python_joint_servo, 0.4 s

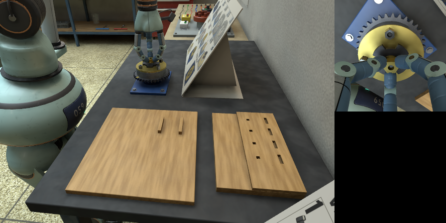R joints -22 8 133 -5 33 105, 297 124 957, -1 -1 -100, 21 -98 0, 14, tips 0 -14 146, 14 8 146, -13 8 146. Torso joints 282. Base. Camera 443 -610 1246, -11 82 -57, 99 11 -3
arm.servo_j([-0.385, 0.133, 2.327, -0.093, 0.576, 1.824])
arm.gripper.move(0.014)
arm.move_thumb(0.000, -0.014, 0.146)
arm.move_index(0.014, 0.008, 0.146)
arm.move_middle(-0.013, 0.008, 0.146)
torso.move(0.282)
base.move(0.000, 0.000, 0.000)

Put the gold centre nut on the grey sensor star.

arm.servo_j([-0.381, 0.138, 2.325, -0.091, 0.571, 2.758])
arm.gripper.move(0.000)
arm.move_thumb(0.000, -0.013, 0.146)
arm.move_index(0.012, 0.007, 0.145)
arm.move_middle(-0.012, 0.007, 0.146)
